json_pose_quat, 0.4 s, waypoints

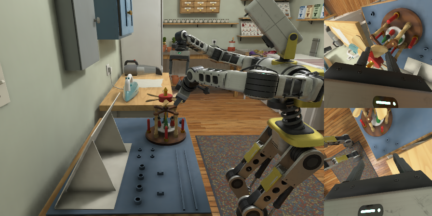R 492 -274 298, 9 33 -94, 97 -26 0, 83. L 512 -9 222, 28 -64 -72, 42 75 -51, 45. Base. Camera 601 1005 562, -1 -94 -35, -100 1 0
{"right": {"position": [0.492, -0.274, 0.298], "rotation": [0.106, -0.781, -0.600, -0.137], "gripper": 0.083}, "left": {"position": [0.512, -0.009, 0.222], "rotation": [0.207, 0.159, 0.913, -0.313], "gripper": 0.045}, "base": [0.000, 0.000, 0.000]}

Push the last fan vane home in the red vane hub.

{"right": {"position": [0.491, -0.274, 0.298]}, "left": {"position": [0.466, 0.043, 0.271], "rotation": [0.208, 0.159, 0.913, -0.313]}}
